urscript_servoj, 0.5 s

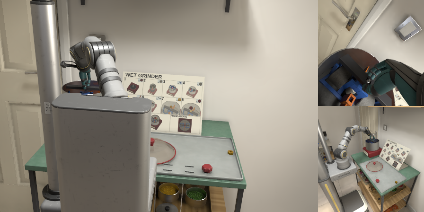R joints -32 41 0 64 -26 44 46, 599 280 1034, 1 1 -100, 100 0 1, 21, tips 13 24 104, 19 57 105, 5 57 105. Torso joints 578. Base. Camera -782 -162 1506, 93 6 -37, 8 -100 4
servoj([-0.5532, 0.7223, -0.0071, 1.1225, -0.4532, 0.7672, 0.7955])
rq_move(189)
set_thumb([0.013, 0.024, 0.104])
set_index([0.019, 0.057, 0.105])
set_middle([0.005, 0.057, 0.105])
set_torso([0.578])
set_base([0.000, 0.000, 0.0000])

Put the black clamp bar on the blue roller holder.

servoj([-0.5590, 0.7359, -0.0176, 1.1483, -0.4625, 0.7292, 0.8158])
rq_move(236)
set_thumb([0.015, 0.040, 0.099])
set_index([0.018, 0.047, 0.102])
set_middle([0.005, 0.050, 0.102])
